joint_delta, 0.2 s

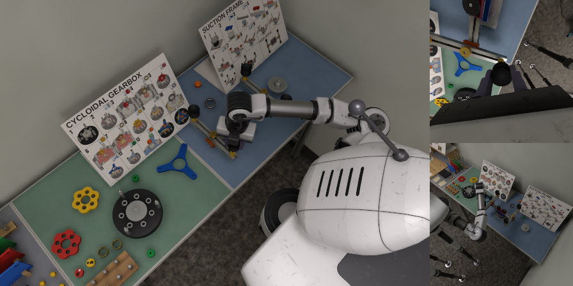R joints 93 99 -71 136 -70 96 -75, 528 -122 207, -1 0 -100, -86 -51 1, 36. Torso joints 682. Base. Camera 215 292 1227, 31 -33 -89, -70 -71 1

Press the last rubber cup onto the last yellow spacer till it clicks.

R500500500500500500500489 B500500500
